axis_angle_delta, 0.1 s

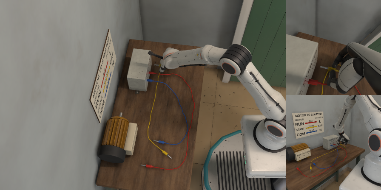R 569 -464 51, 31 6 -95, -36 -92 -18, 1, tips 25 50 155, 26 80 157, 9 64 91, -14 61 81, -31 59 73. Base. Camera 550 621 1848, 6 -45 -89, -100 -2 -6

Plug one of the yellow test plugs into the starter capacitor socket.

position: 1.1 -0.1 -0.5; rotation: 0.16 0.97 -0.15 6.5; gripper: 0.0; thumb: 0.0 0.7 -0.3; index: 0.1 -0.7 -0.3; middle: 0.0 0.0 -0.2; ring: 0.0 0.0 0.0; little: 0.0 0.1 -0.1
base: 0.0 0.0 0.0
